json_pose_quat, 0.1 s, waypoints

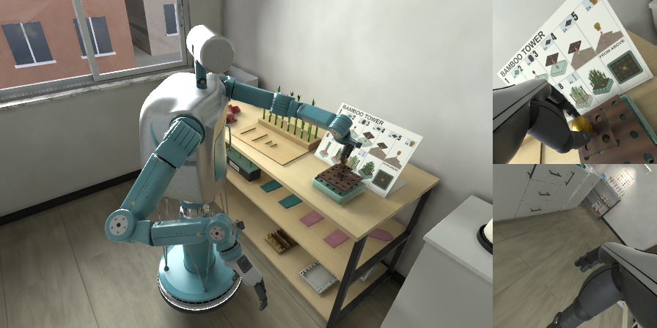R 324 -502 58, -1 -1 -100, 82 -58 0, 96, tips 15 -12 123, 21 106 124, 4 106 125. L 651 106 162, 0 0 -100, -51 -86 0, 11, tips 15 -28 124, 16 -64 125, 6 -44 71. Base. Camera 372 -1024 879, -10 81 -57, 99 14 2
{"right": {"position": [0.324, -0.502, 0.058], "rotation": [0.001, 0.888, 0.459, -0.005], "gripper": 0.096, "thumb": [0.015, -0.012, 0.123], "index": [0.021, 0.106, 0.124], "middle": [0.004, 0.106, 0.125]}, "left": {"position": [0.651, 0.106, 0.162], "rotation": [0.001, 0.965, -0.262, 0.000], "gripper": 0.011, "thumb": [0.015, -0.028, 0.124], "index": [0.016, -0.064, 0.125], "middle": [0.006, -0.044, 0.071]}, "base": [0.000, 0.000, 0.000]}

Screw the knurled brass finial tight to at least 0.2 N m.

{"right": {"position": [0.323, -0.501, 0.058], "rotation": [-0.002, 0.889, 0.459, 0.001]}, "left": {"position": [0.653, 0.106, 0.162], "rotation": [0.000, 0.827, -0.563, 0.000], "gripper": 0.000, "thumb": [0.016, -0.040, 0.121], "index": [0.018, -0.052, 0.121], "middle": [0.006, -0.044, 0.067]}}
